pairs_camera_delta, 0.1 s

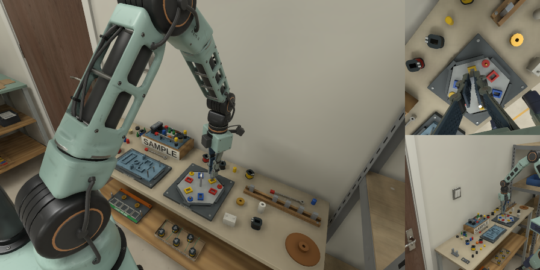R 40 132 788, -6 83 55, 50 51 -71, 9. Base. Camera 1467, 6 -82 -56

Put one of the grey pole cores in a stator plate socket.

position x=-1 y=+1 z=+2 rotation rx=+0.2 ry=-0.2 rz=+0.1 grip=-9 | base forward=+0 left=+0 turn_left=+0.0
